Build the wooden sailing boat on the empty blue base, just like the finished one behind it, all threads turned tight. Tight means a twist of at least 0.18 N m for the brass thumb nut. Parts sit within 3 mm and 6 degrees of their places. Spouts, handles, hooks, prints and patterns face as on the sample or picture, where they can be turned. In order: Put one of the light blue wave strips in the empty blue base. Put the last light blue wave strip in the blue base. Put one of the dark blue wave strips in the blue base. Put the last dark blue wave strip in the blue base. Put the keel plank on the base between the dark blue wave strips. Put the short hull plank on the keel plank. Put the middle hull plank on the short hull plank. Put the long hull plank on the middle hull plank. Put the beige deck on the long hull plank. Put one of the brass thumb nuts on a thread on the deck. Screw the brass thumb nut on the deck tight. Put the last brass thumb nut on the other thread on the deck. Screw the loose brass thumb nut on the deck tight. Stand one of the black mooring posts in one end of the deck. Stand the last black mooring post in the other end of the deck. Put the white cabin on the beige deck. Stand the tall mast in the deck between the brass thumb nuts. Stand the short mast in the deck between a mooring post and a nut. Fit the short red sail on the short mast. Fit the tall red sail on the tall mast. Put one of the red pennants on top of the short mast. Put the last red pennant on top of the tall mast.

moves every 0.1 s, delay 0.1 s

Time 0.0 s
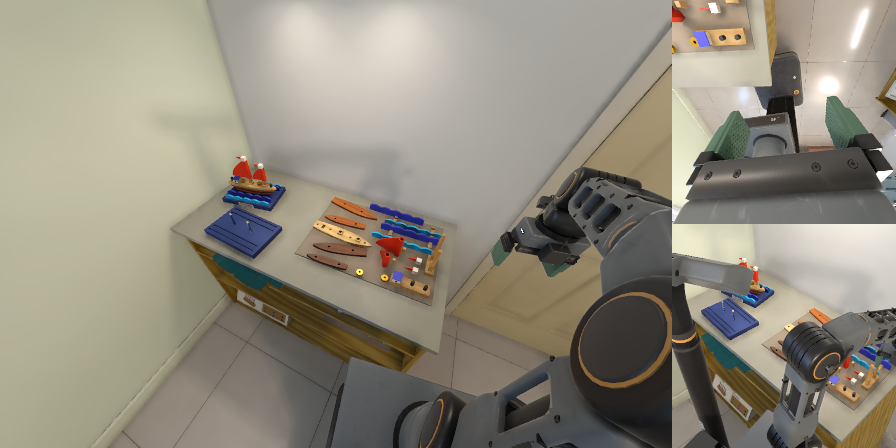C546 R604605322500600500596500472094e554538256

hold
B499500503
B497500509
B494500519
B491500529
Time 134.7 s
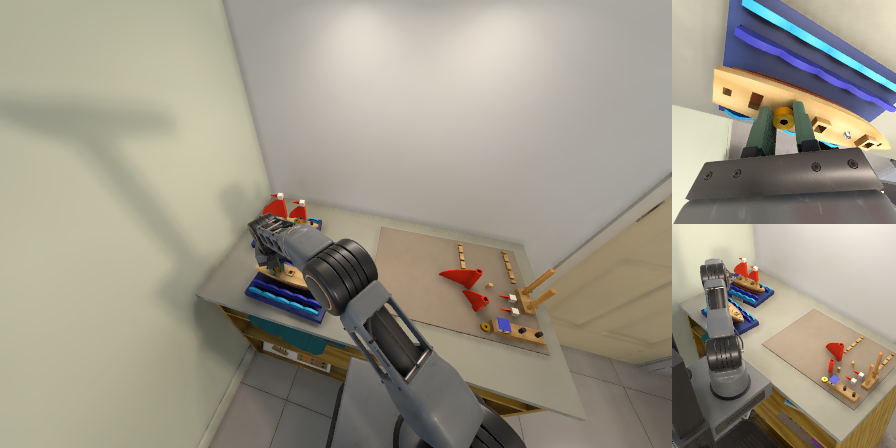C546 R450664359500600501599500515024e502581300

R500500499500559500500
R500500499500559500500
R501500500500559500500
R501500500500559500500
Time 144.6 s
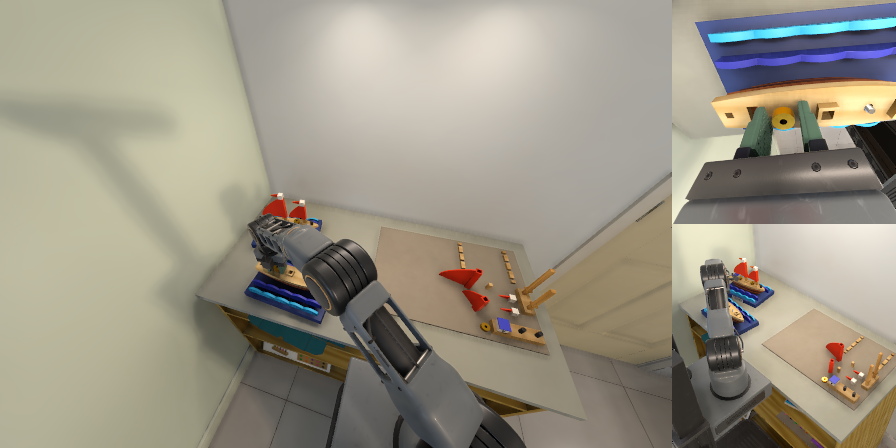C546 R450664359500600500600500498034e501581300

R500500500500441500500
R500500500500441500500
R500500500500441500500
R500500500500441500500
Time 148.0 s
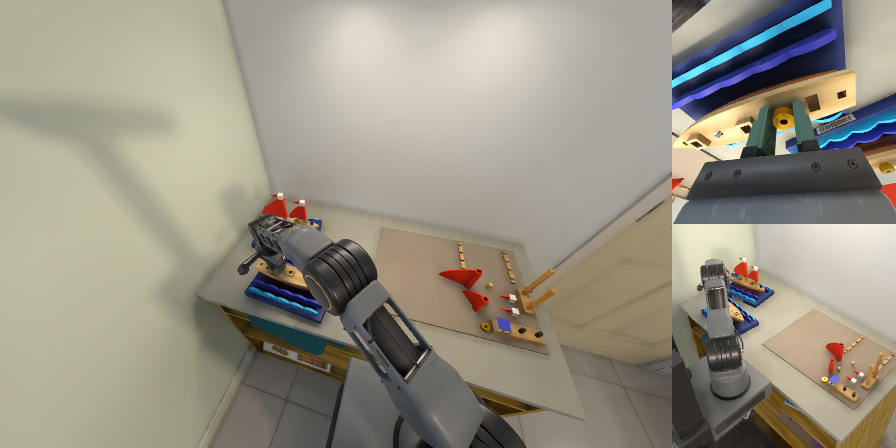C546 R450664359500600500429500570024e502582301

R500500500500559500500
R500500500500559500500
R500500500500558500500
R500500500500559500500
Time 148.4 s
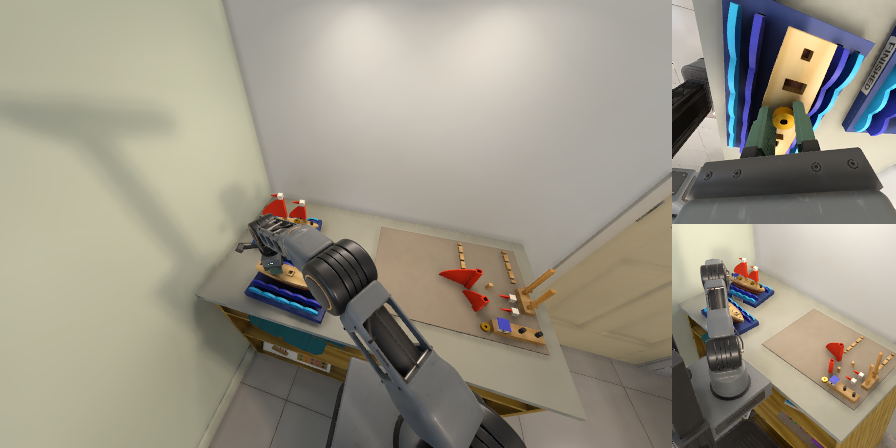C546 R450664359500600500509500600024e502582301

R500500500500559500500
R500500500500559500500
R500500500500559500500
R500500500500559500500
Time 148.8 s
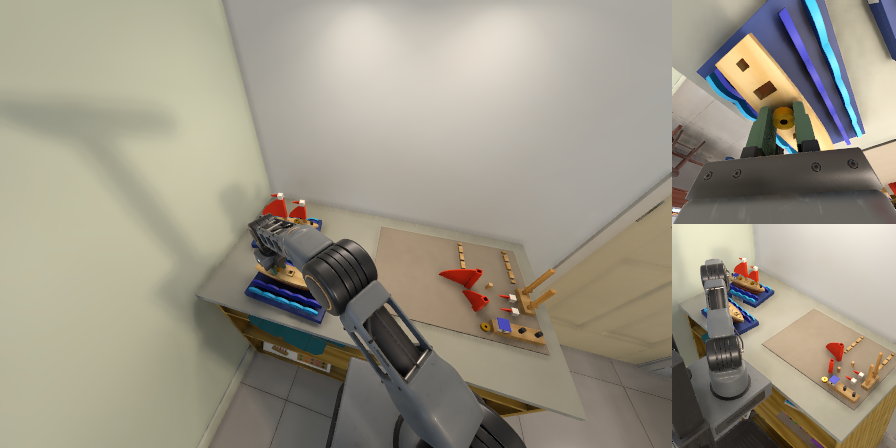C546 R450664359500600500583500556024e502581301

R500500500500559500500
R500500500500559500500
R500500500500559500500
R500500500500559500500
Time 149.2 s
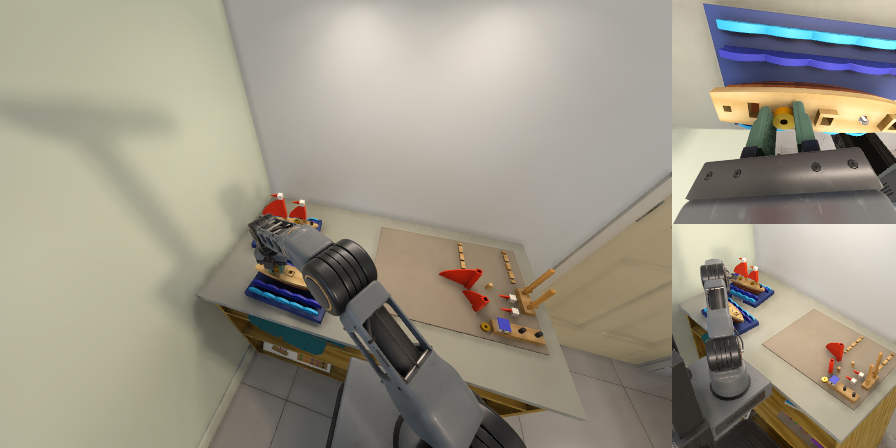C546 R450664359500600501596500471024e501582301

R500500500500559500500
R501500500500559500500
R501500500500559500500
R500500500500559500500
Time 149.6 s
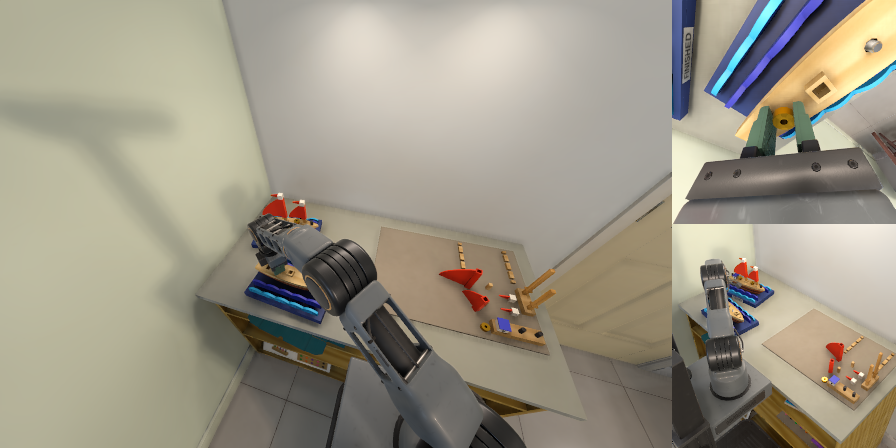C546 R450664359500600500538500408024e502582301

R500500500500559500500
R500500500500559500500
R500500500500545500500
R500500500500522500500
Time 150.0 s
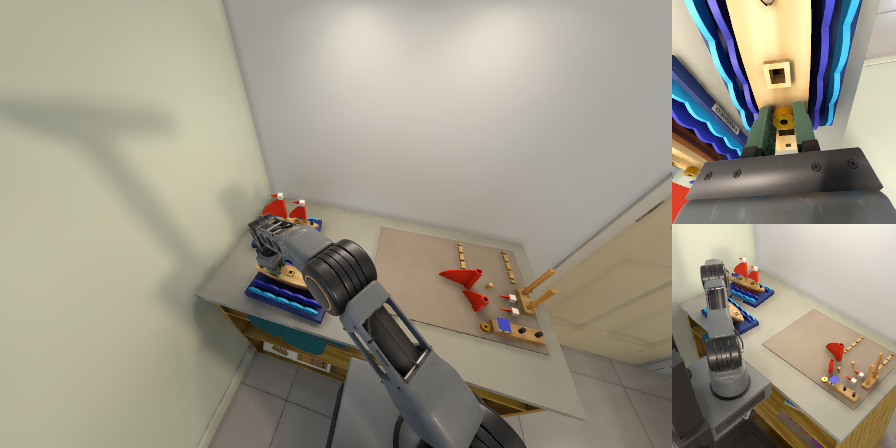C546 R450664359500600500455500411024e501582301

hold
hold
R500500500500500500510
hold
hold
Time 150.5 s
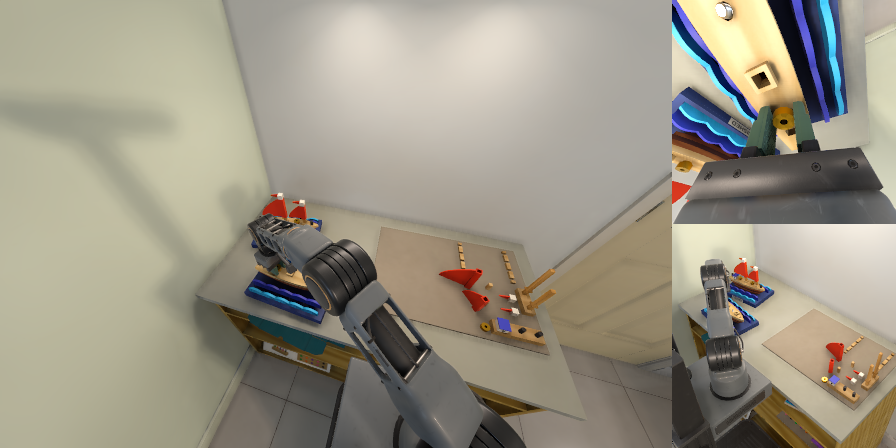C546 R450664359500600500445500416024e501582301

hold
hold
hold
R501500499500496500500
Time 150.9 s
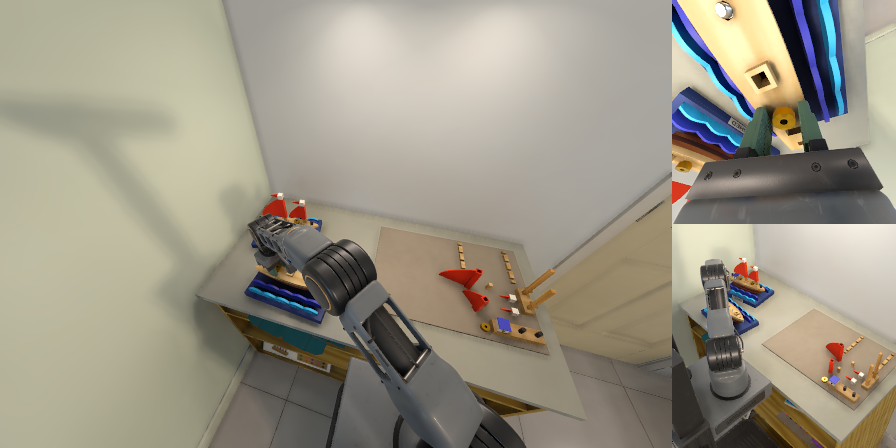C546 R450664359500600500445500416034e501582301

R501500500500477500500
R500500500500456500500
R500500500500447500500
R500500500500445500500
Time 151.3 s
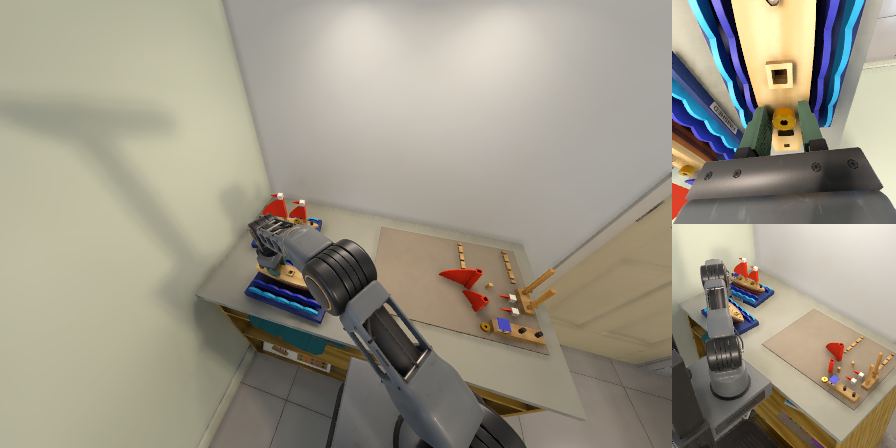C546 R450664359500600500497500400034e501582301

R500499500500445500500
R500500500500445500500
R500500500500444500500
R500500500499445500500
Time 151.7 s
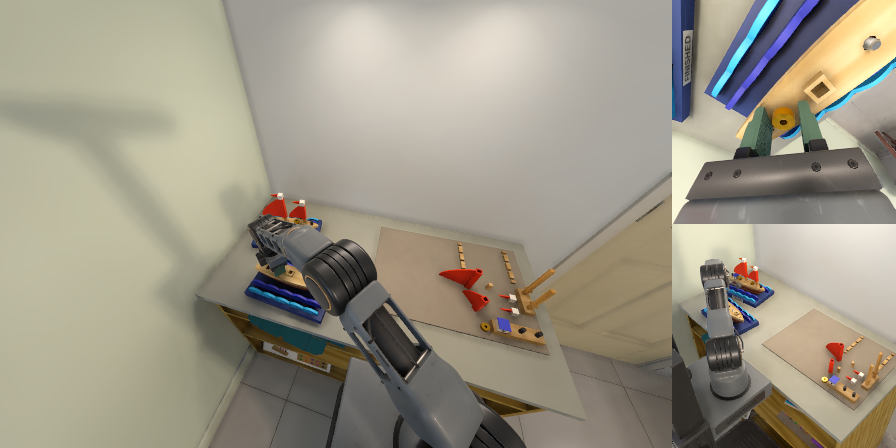C546 R450664359500600501572500430034e501582300

R500500500499445500500
R500500500500444500500
R501500500500444500500
R500499500500445500500
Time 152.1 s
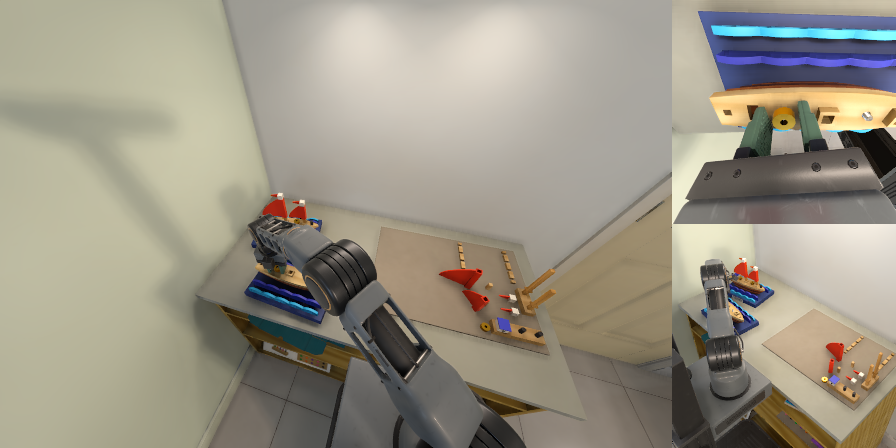C546 R450664359500600500600500507034e501582301

R500500500500445500500
R500500500500445500500
R500500500500445500500
R500500500500445500500
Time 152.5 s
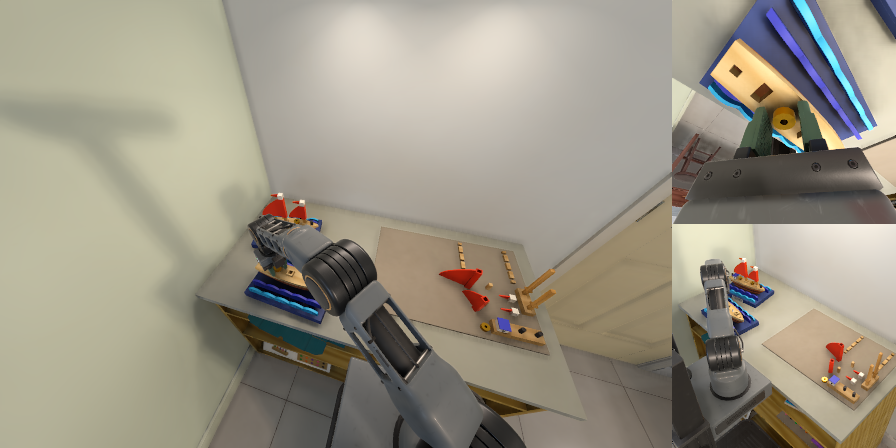C546 R450664359500600500563500578034e501582301

R500500500500445500500
R500499500500444500500
R500499500500444500500
R501500500500445500500
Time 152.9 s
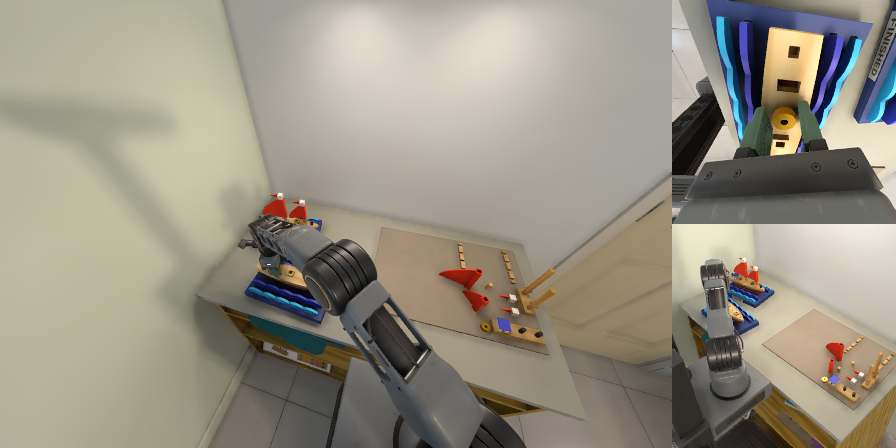C546 R450664359500600500484500599034e501582301

R501500500500445500500
R500500500500445500500
R500500500500445500500
R500500500500445500500
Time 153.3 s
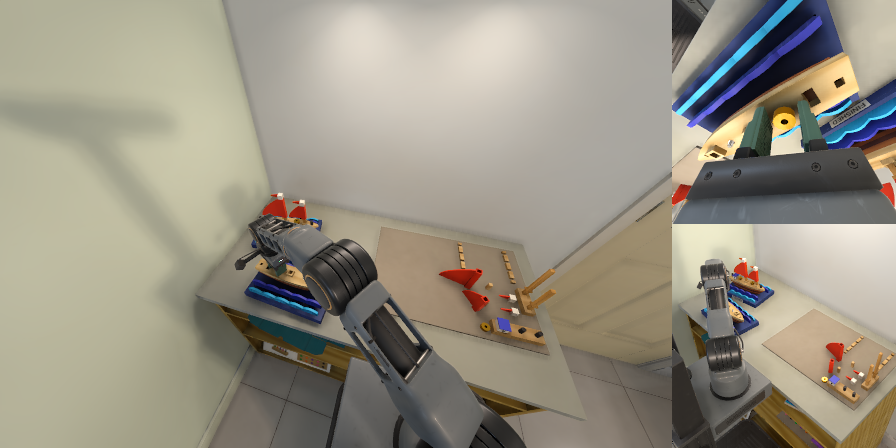C546 R450664359500600500417500555034e502582301

R500500500500445500500
R500500500500448500500
R500500500500467500500
hold
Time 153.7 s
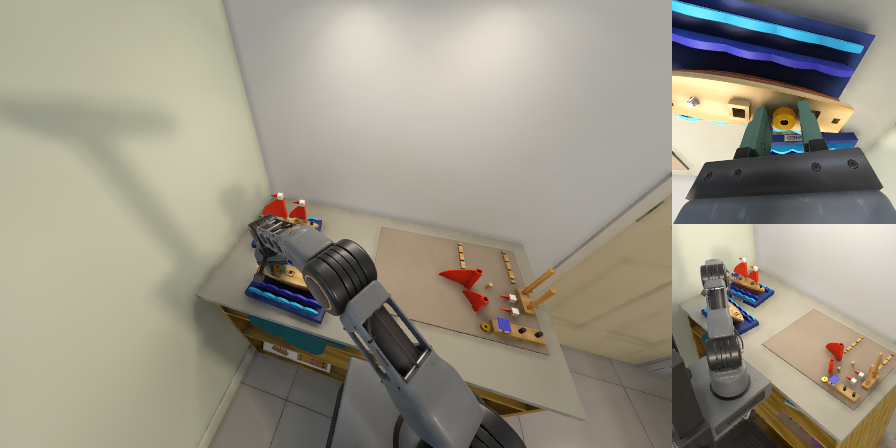C546 R450664359500600500400500492034e501582301

hold
R500500500500500500500
hold
R500500500500500500495
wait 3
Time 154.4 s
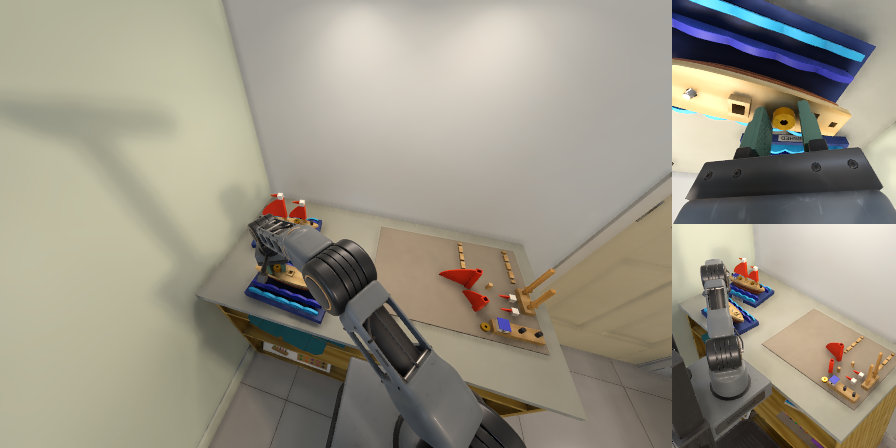C546 R450664359500600500401500488029e501582301

R500499500500500500495
hold
R500499500500500500495
hold
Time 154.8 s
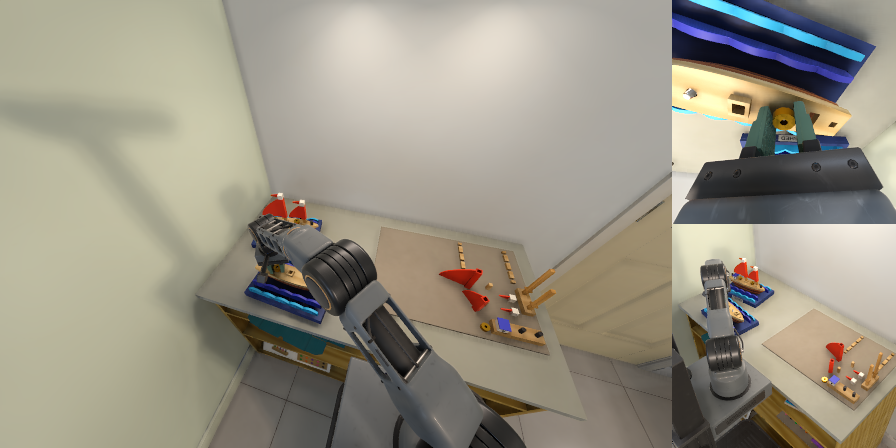C546 R450664359500600500401500488025e501582301

R501499500500504500500
R501499500500525500500
R500500500500548500500
R500500499500558500500
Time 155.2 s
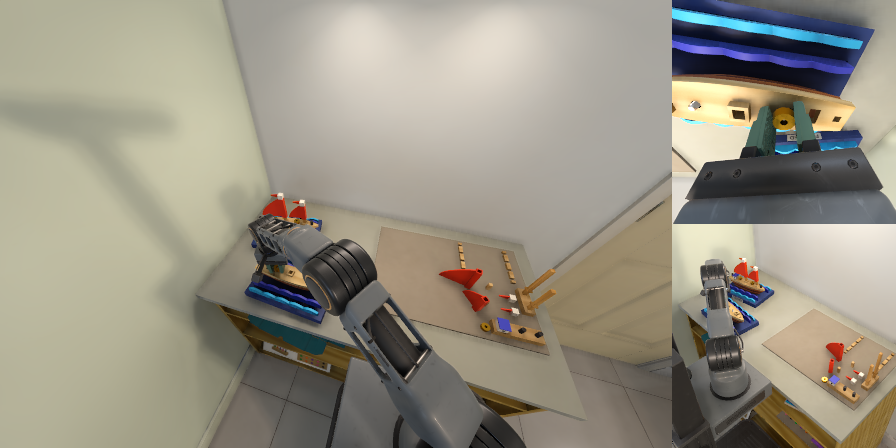C546 R450664359500600500401500513025e502582301

R500500499500559500500
R500500500500560500500
R501500500500561500500
R501500500500561500505
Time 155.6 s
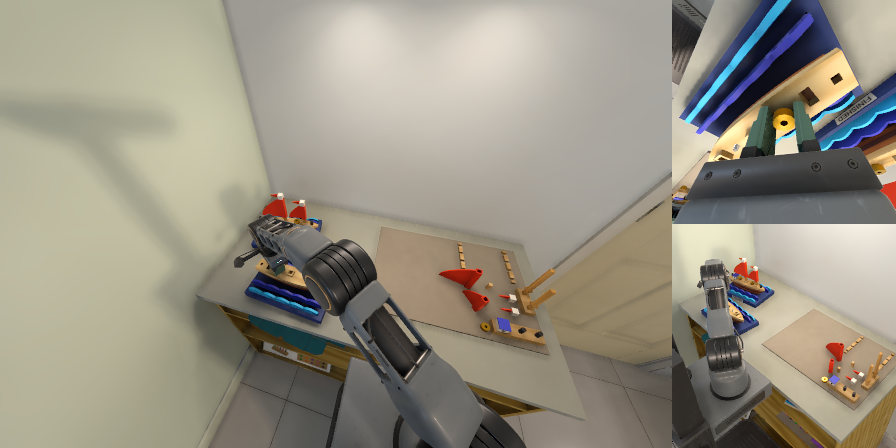C546 R450665359500600500446500584025e501582301

R500500499500561500500
R500500500500561500500
R500500500500561500500
R501500500500562500505
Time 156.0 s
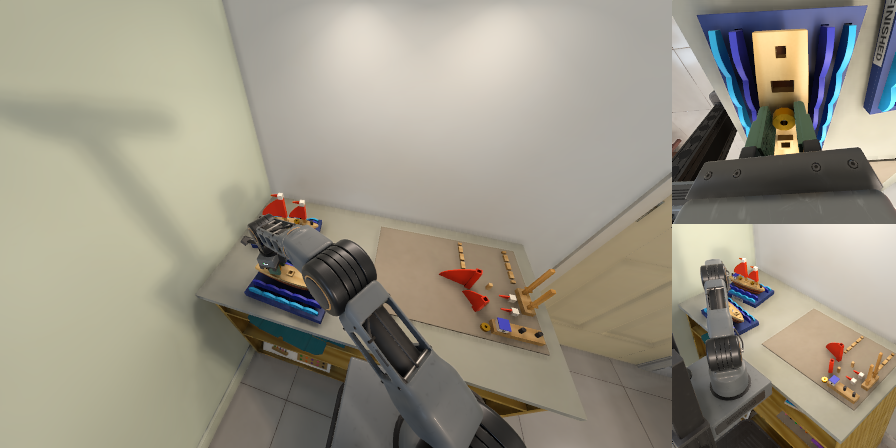C546 R450665359500600500542500591025e501582301

R501500500500561500505
R500500500500562500500
R500500500500561500500
R500500500501561500500
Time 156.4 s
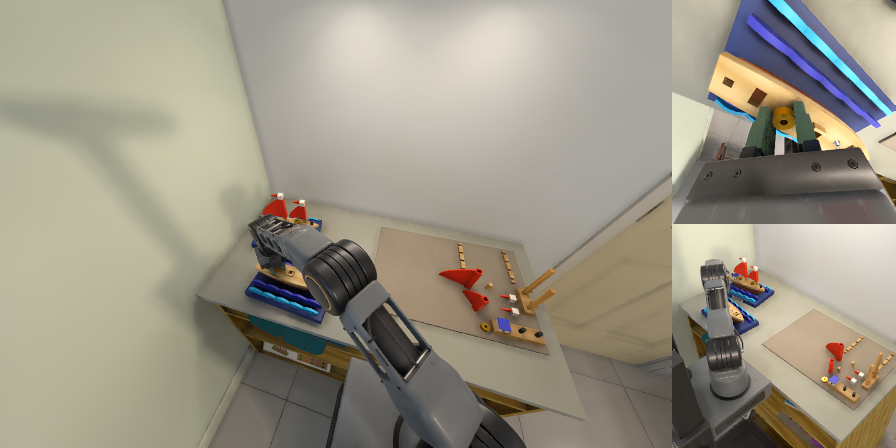C546 R450665359500600500597500524026e501582301

R500500500501561500500
R500500500500561500500
R501500500500558500500
R501500500500537500500
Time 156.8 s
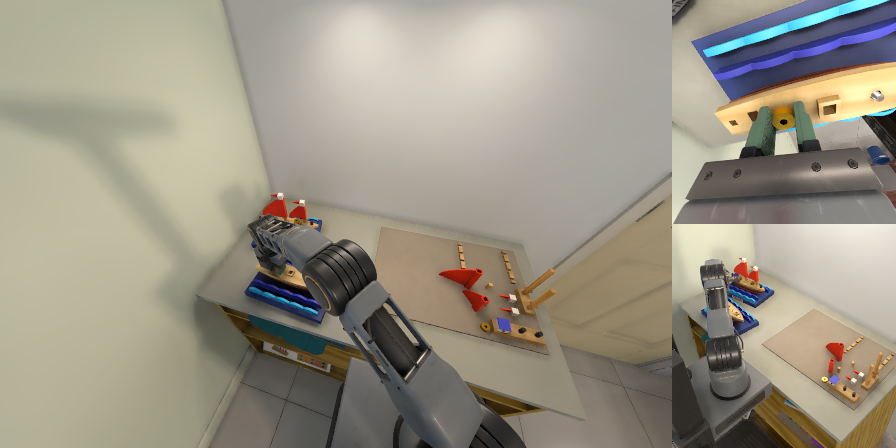C546 R450665359500600500581500442026e501582301

R501500500500515500500
hold
hold
R501500500500501500511
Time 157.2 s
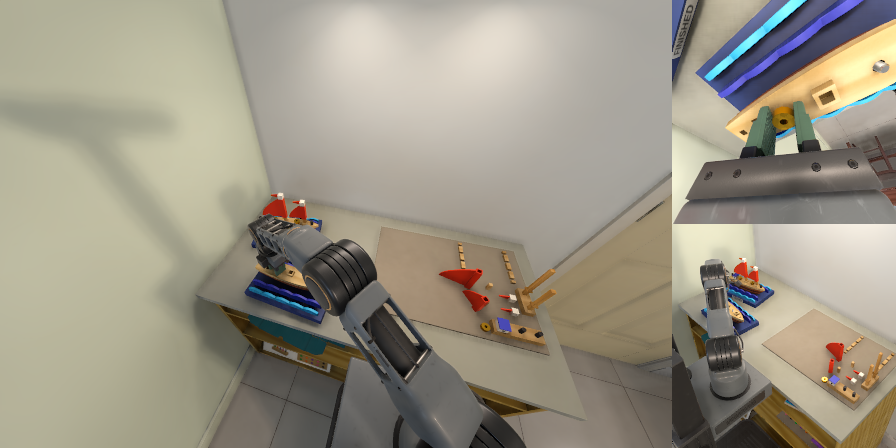C546 R450665359500600500574500432025e501582301

hold
hold
hold
hold
hold
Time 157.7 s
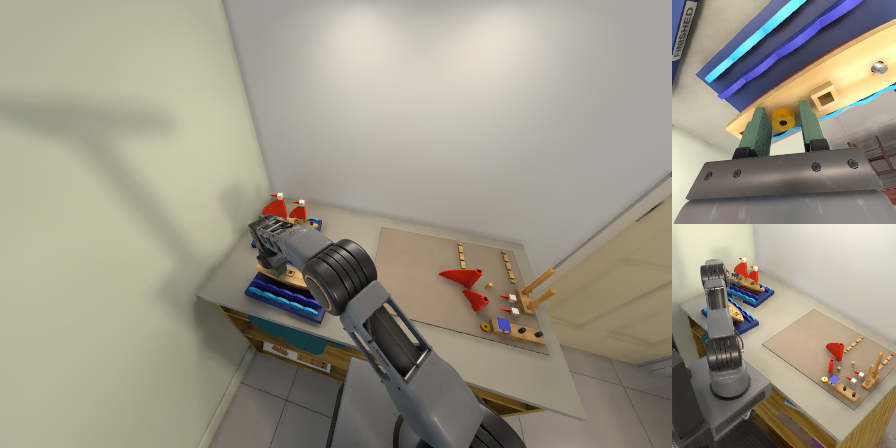C546 R450665359500600500573500432036e501582301

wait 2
R504485499500498500506
R511472498500494500500
R529476493499487500500
R545490488498479501500
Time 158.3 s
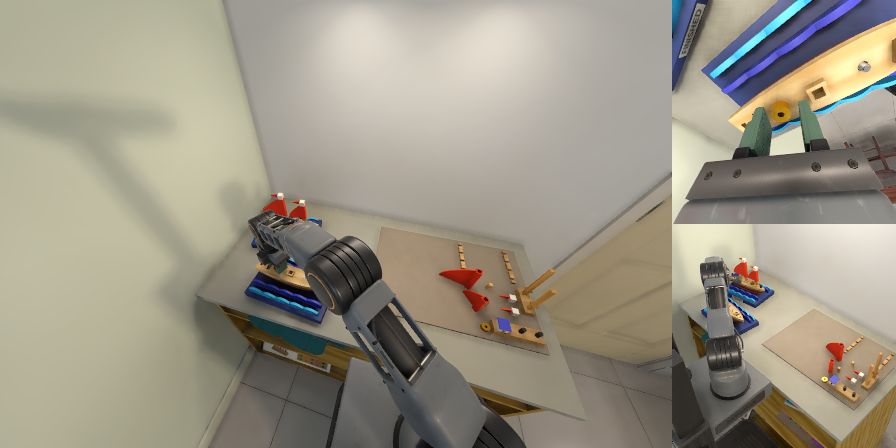C546 R453657358500600500577500437036e506573298

R553499487498475501500
R555502487498475501500
R554504486498475501500
R554504486499476502500
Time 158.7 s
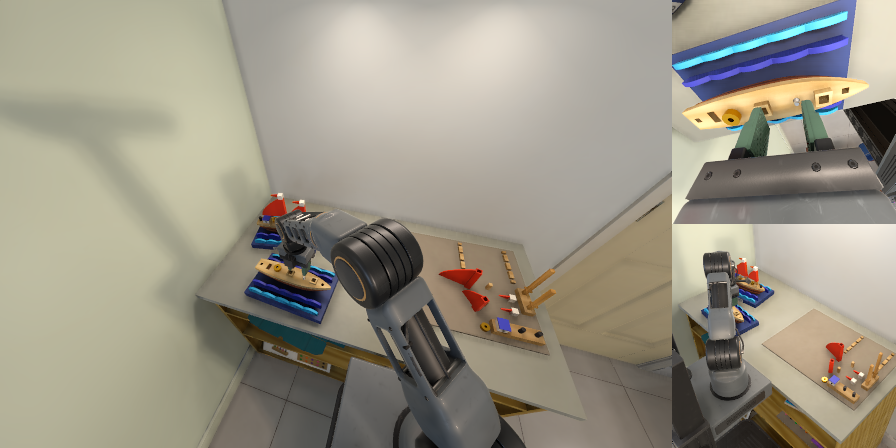C546 R476657353498600497595501468042e518560294

R554503487499477502500
R555503487499477502500
R554503487499478502500
R554503486500479502500
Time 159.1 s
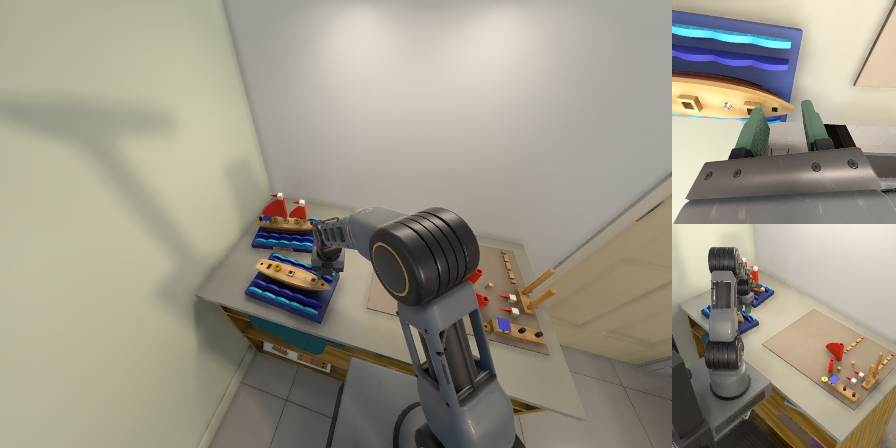C546 R500658347496600495600504503042e530553290

R554504487500480503500
R554504487500481503500
R553503487501481503500
R553503487501482503500
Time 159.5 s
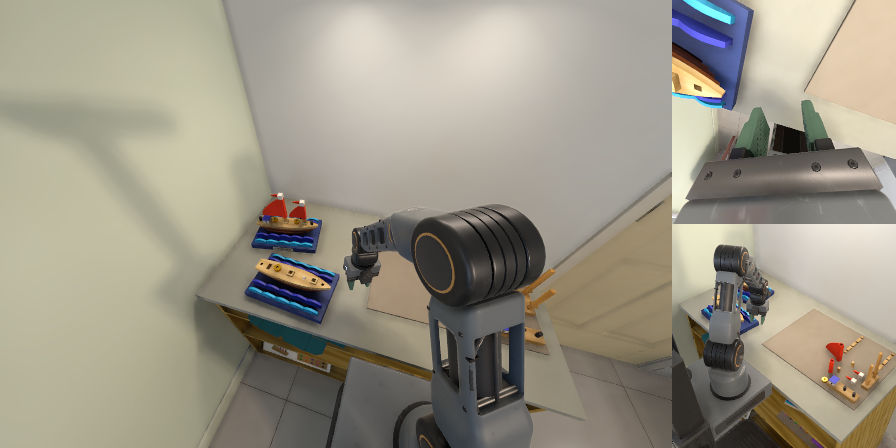C546 R523660341493600494594509532042e541548287

R554504487501483503500
R554504488502484503500
R553503488502485503500
R553503488503486502500
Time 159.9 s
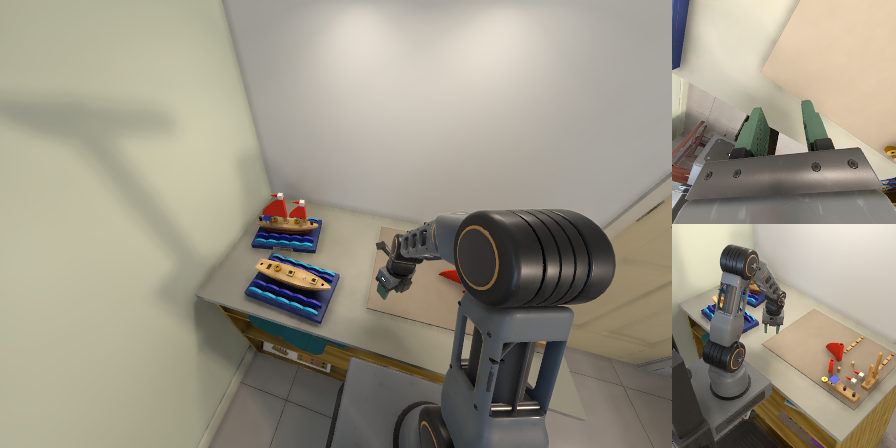C546 R546662335489599494583513555042e551547284

R554504488503486502500
R554504488504486503500
R554504488504486503500
R554504488504486502500
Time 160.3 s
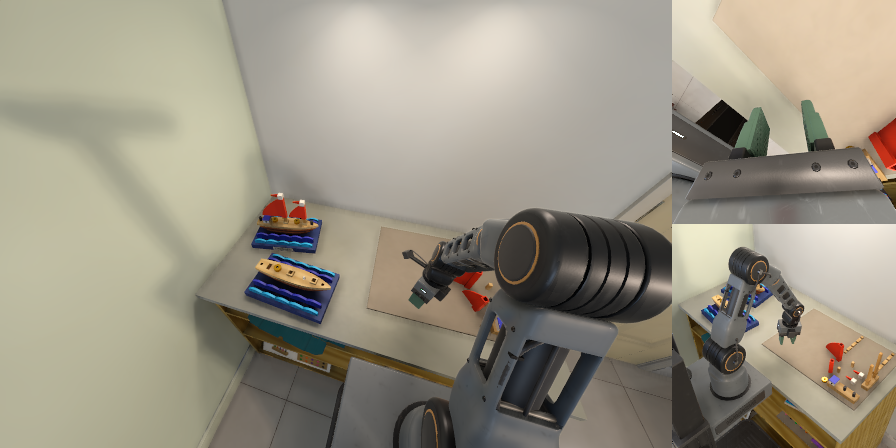C546 R570663329485599497569513572042e562547282

R554504488505486501500
R554504489505486501500
R554504489505485501500
R554504489506485501500
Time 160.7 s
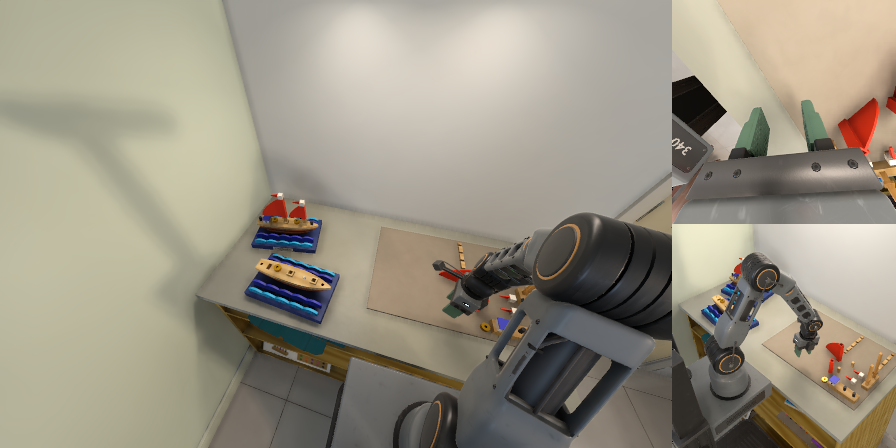C546 R593665324482598501551509585042e573549281

R553507489506484501500
R549512490506485500500
R535520494504489499500
R518526497502494499500
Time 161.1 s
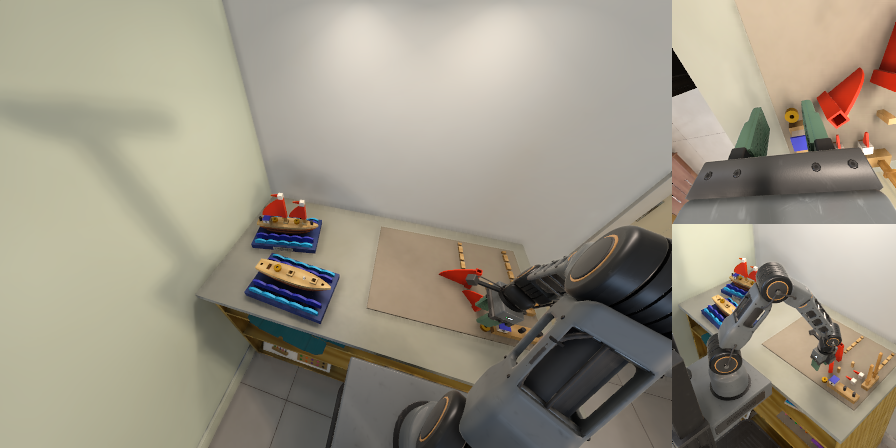C546 R612668319480598505533502594042e583554280

R507519500
hold
hold
hold
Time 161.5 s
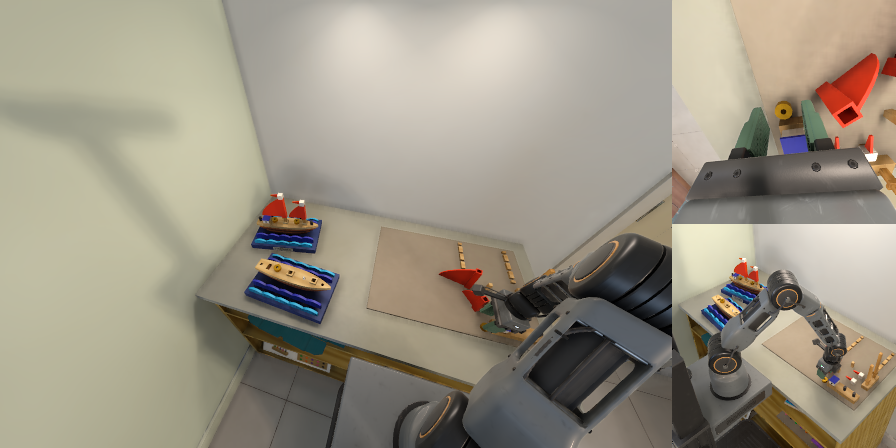C546 R617675319480598506528500596042e589559283

hold
hold
hold
R499507499
R499515497
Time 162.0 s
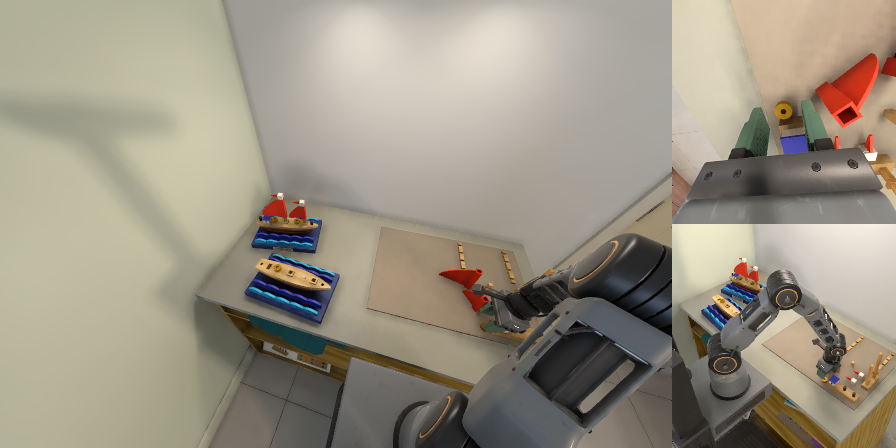C546 R617676319480598506528500596042e589559283

R500518498
R500515499
R500509500
R500503500
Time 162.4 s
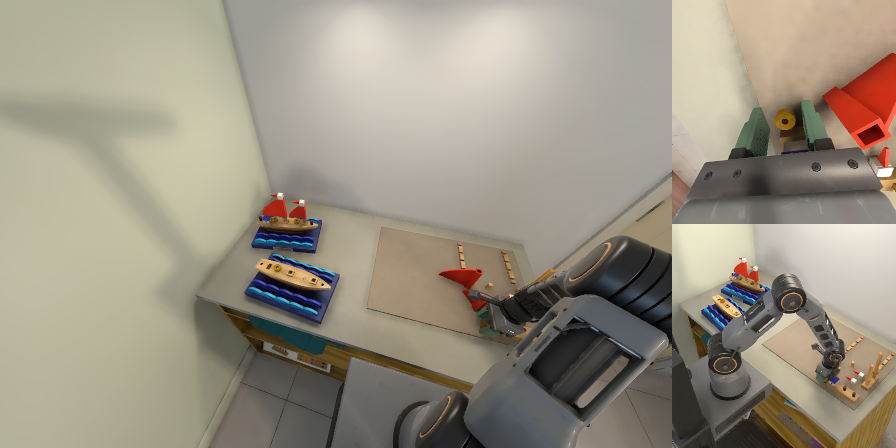C546 R617682318480598506528500596042e592562285

hold
R500500500500500500460
R500500500500500500460
R500500500500500500460
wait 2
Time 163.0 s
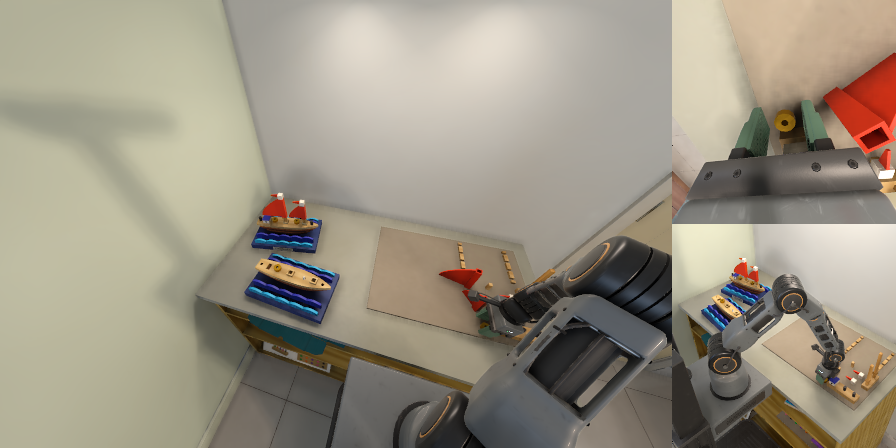C546 R617682318480598506528500596035e592563285

R500500500500500500465
hold
hold
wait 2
R495484501500499500500
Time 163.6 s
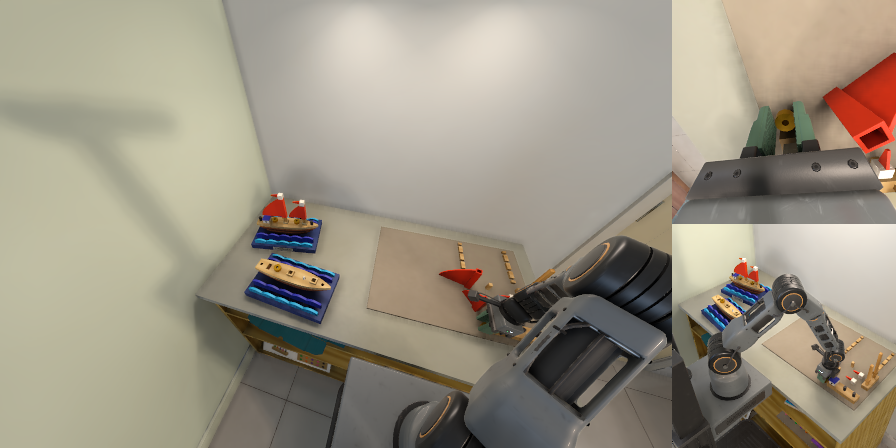C546 R617682318480598506528500596024e592563285

R488470502500496500500
R472472506500489500500
R456482509500483500500
R449487511500479500500
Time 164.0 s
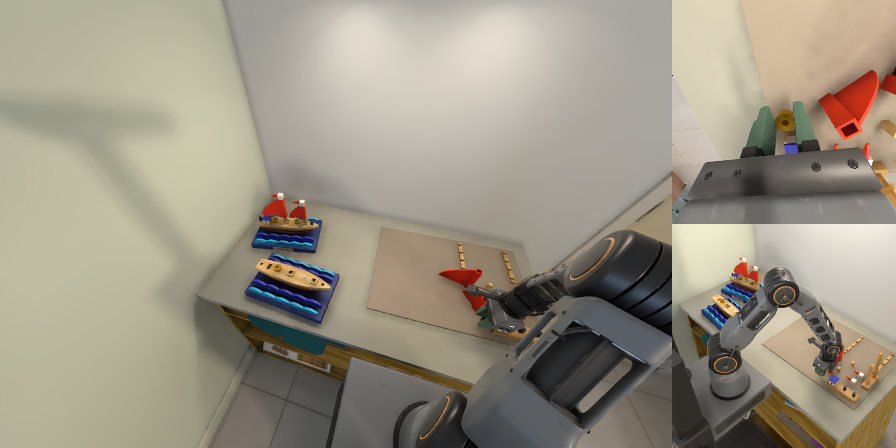C546 R608673320480598504517500599024e581554283

R447489511500477500500
R447491511500476500500
R447492511500476501500
R446492510500475501500
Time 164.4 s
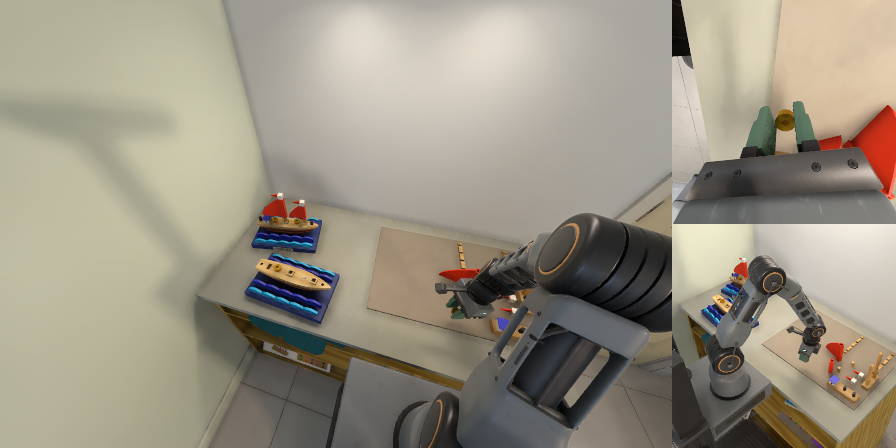C546 R585668324481598496483500598024e568550285

R447491511500475500500
R447491511500475500500
R447491511500474501500
R447491512500474501500
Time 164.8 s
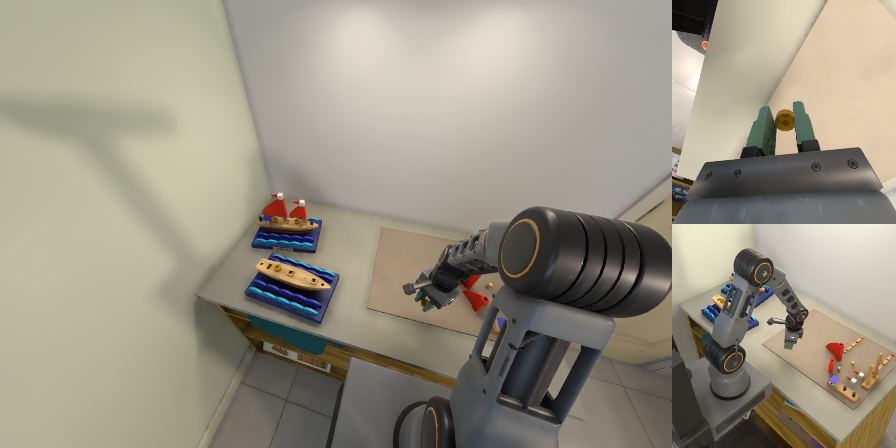C546 R562664329484598489447501585024e556548285

R447491512500475501500
R447492512500476501500
R447492512500476501500
R447492512500477501500
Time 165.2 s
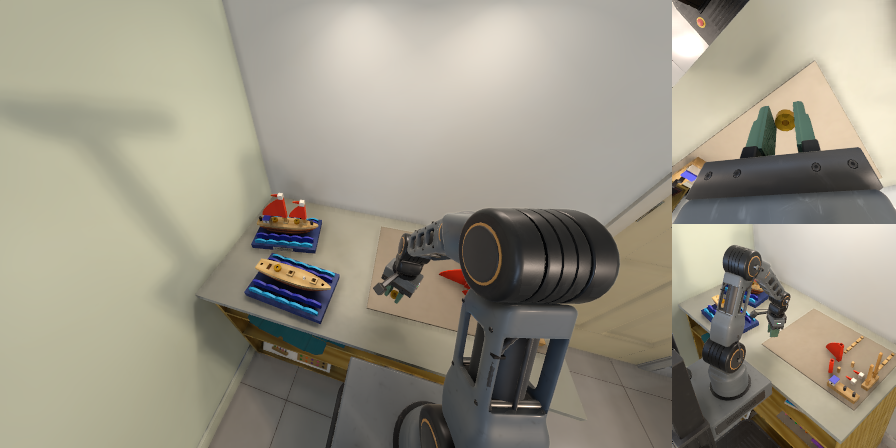C546 R539661334489598484420501560024e545548287

R447491513500478501500
R446491513500478501500
R446492513500479501500
R446492513500480500500
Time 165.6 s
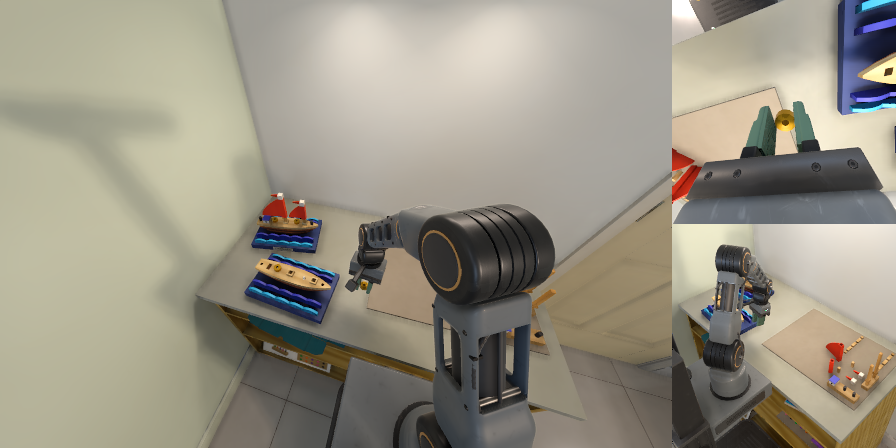C546 R515657339494598481405500530024e535551289

R447492513500481500500
R447492512500482501500
R447492512500483501500
R447494513500484501500
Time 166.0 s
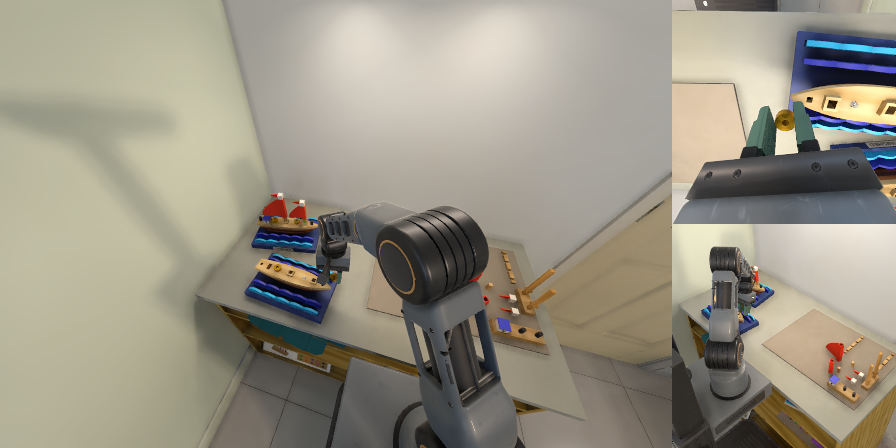C546 R492653344500598480400501502024e523557293

R451500512500486501500
R466513508500490500500
R482522504500495500500
R494517502
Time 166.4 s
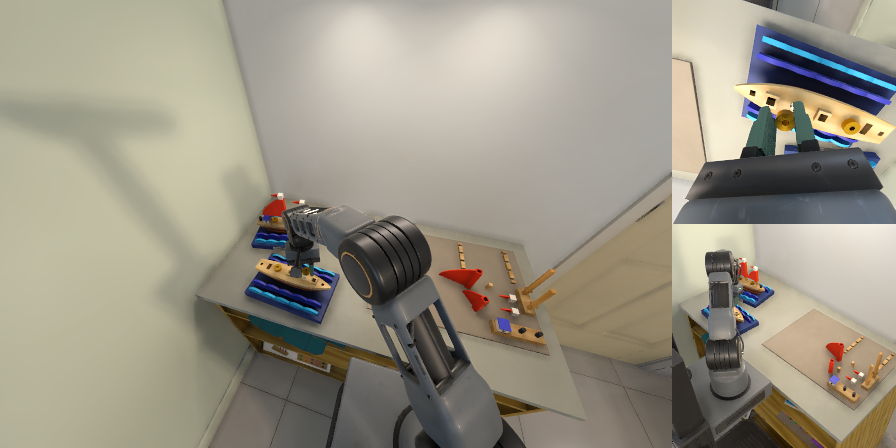C546 R475655348504598480401501483024e514566298

R499506500
hold
hold
hold
